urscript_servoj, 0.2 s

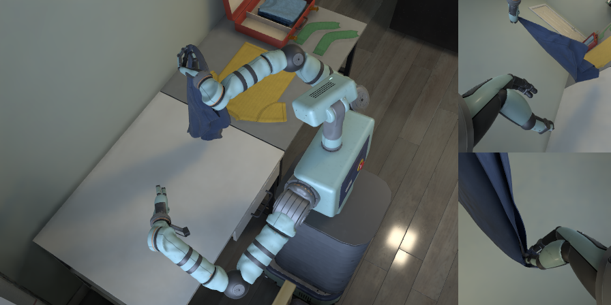R joints 144 18 -99 64 84 -110 15, 554 26 811, 50 -81 30, 86 45 -23, 0, tips 14 36 104, 18 45 106, 2 40 103. L joints 11 66 32 99 139 -87 -18, 441 419 505, 42 -36 -84, -53 66 -54, 60, tips 13 -3 105, 18 -75 106, 3 -76 105. Torso joints 274. Base. Camera -186 842 1955, 31 -41 -86, -85 -53 -6
servoj([2.5066, 0.3058, -1.7265, 1.1084, 1.4584, -1.9126, 0.2656]) # right
rq_move(255) # right
set_thumb([0.014, 0.036, 0.104]) # right
set_index([0.018, 0.045, 0.106]) # right
set_middle([0.002, 0.040, 0.103]) # right
servoj([0.1870, 1.1529, 0.5556, 1.7363, 2.4245, -1.5144, -0.3072]) # left
rq_move(66) # left
set_thumb([0.013, -0.003, 0.105]) # left
set_index([0.018, -0.075, 0.106]) # left
set_middle([0.003, -0.076, 0.105]) # left
set_torso([0.274])
set_base([0.000, 0.000, 0.0000])

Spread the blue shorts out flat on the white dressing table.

servoj([2.4896, 0.2895, -1.7309, 1.0630, 1.4209, -1.8750, 0.2244]) # right
set_thumb([0.018, 0.067, 0.086]) # right
set_index([0.015, 0.019, 0.093]) # right
set_middle([0.004, 0.034, 0.100]) # right
servoj([0.2201, 1.1440, 0.4990, 1.8399, 2.2781, -1.4144, -0.2668]) # left
rq_move(65) # left
